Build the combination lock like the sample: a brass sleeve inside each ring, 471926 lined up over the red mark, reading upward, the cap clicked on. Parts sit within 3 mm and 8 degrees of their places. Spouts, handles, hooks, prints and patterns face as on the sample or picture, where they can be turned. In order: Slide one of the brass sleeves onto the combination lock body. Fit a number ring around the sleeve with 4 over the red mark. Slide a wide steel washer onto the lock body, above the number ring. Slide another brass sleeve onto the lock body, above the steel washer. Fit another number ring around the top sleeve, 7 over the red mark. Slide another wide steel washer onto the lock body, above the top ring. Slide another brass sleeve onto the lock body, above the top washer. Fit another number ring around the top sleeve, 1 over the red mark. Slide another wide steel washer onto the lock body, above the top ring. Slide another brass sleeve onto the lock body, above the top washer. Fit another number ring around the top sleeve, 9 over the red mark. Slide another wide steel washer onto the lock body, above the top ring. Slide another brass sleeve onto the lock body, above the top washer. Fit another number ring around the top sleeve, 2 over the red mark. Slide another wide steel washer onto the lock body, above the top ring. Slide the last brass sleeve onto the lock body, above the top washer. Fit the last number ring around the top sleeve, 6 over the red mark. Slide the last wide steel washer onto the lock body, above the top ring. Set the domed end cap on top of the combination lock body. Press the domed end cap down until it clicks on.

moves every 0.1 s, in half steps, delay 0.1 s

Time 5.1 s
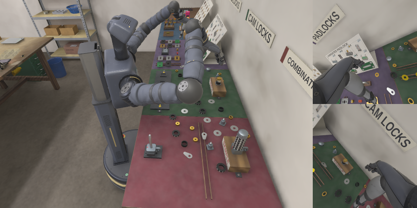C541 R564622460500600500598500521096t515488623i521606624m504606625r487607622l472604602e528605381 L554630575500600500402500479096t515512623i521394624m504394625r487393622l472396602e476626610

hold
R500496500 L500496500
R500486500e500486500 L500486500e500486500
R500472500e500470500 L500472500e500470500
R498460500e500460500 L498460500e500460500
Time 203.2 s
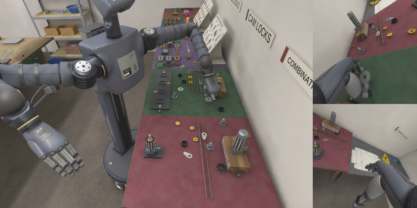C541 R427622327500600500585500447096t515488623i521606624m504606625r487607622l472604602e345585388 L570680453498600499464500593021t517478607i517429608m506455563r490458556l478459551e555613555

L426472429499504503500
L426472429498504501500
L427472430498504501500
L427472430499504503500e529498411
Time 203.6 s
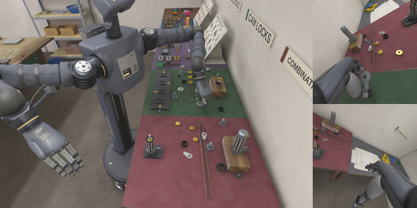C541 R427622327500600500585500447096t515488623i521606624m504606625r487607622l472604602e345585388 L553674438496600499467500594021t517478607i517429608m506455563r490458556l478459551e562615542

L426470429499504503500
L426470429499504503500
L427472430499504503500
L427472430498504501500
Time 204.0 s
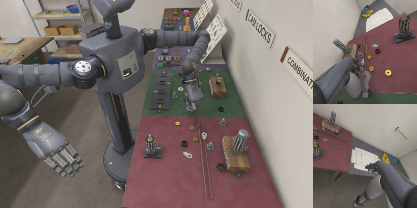C541 R427622327500600500585500447096t515488623i521606624m504606625r487607622l472604602e345585388 L537667422494600498469500595021t517478607i517429608m506455563r490458556l478459551e568615522

L427470430498504501500e497494392
L427472430499504503500e489486389
L426472429499504503500
L427472430498504501500
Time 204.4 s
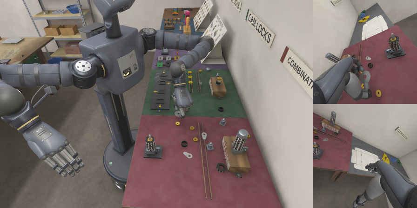C541 R427622327500600500585500447096t515488623i521606624m504606625r487607622l472604602e345585388 L520661406493600498472500596021t517478607i517429608m506455563r490458556l478459551e568613498

L427470430498504501500
L427472430499504503500e463484404
L427470430499506503500e455476406
L429472434
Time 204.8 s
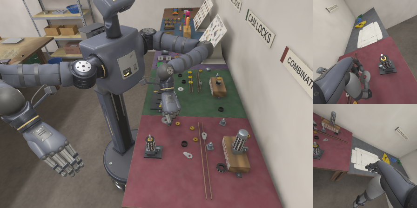C541 R428622327500600500585500447096t515488623i521606624m504606625r487607622l472604602e345585388 L504655390491600498476500597021t517478607i517429608m506455563r490458556l478459551e561611475

L437474439498504501500
L447480449
L461484462498502501500
L475488475
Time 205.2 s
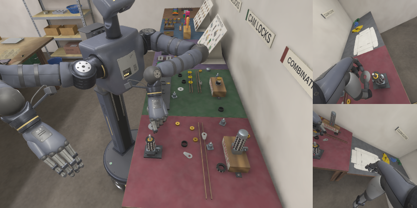C541 R427622327500600500585500447096t515488623i521606624m504606625r487607622l472604602e345585388 L491650377491600498478500598021t517478607i517429608m506455563r490458556l478459551e551608459

L486494487
L493498495
L499498498
hold
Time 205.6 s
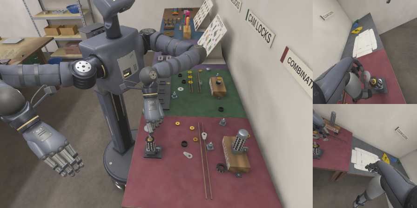C541 R427622327500600500585500447096t515488623i521606624m504606625r487607622l472604602e345585388 L488648374491600498478500598021t517478607i517429608m506455563r490458556l478459551e547607454

hold
L501500502
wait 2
L500516500499500503500
L498532501500500504500
L499538503
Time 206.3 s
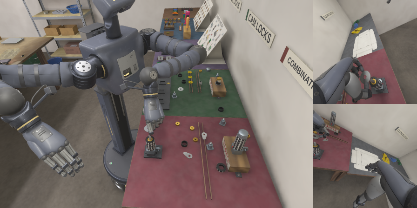C541 R427622327500600500585500447096t515488623i521606624m504606625r487607622l472604602e345585388 L488650374490599497478500598021t517478607i517429608m506455563r490458556l478459551e548608455

L501540502
L500532500e501510502
L500522500e501506502
L502514499
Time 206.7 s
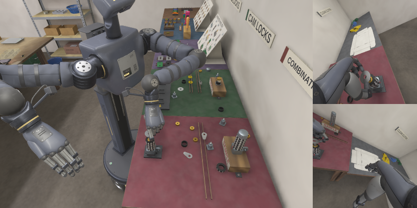C541 R428622327500600500585500447096t515488623i521606624m504606625r487607622l472604602e345585388 L487658375488599498479500598021t517478607i517429608m506455563r490458556l478459551e548613455

L500512500
L501512502
L501512502
L500518500
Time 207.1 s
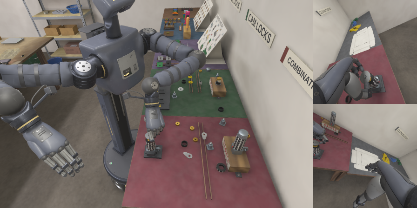C541 R427622327500600500585500447096t515488623i521606624m504606625r487607622l472604602e345585388 L488661375489599498478500598021t517478607i517429608m506455563r490458556l478459551e548614455

L500526500
L500520500
L500510500
hold
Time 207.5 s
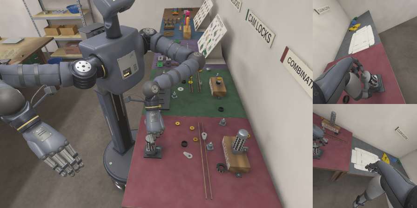C541 R427622327500600500585500447096t515488623i521606624m504606625r487607622l472604602e345585388 L488665375489599498478500598021t517478607i517429608m506455563r490458556l478459551e547617456

hold
hold
L501498502t500496499i501505498
L501496502t499500500i500501500
L500492500t500502500i500498500
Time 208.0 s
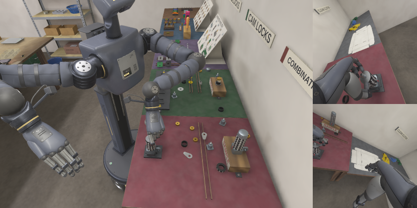C541 R427622327500600500585500447096t515488623i521606624m504606625r487607622l472604602e345585388 L488666375489599498478500598021t517478607i517429608m506455563r490458556l478459551e547617456

L500488500t500503500i500497500
L500480500t499505500i499493500m500500502r500501501l500500501
L501470502m500501506r500501502l501502503
L507454508t500502500m500500506r500501506l500502505
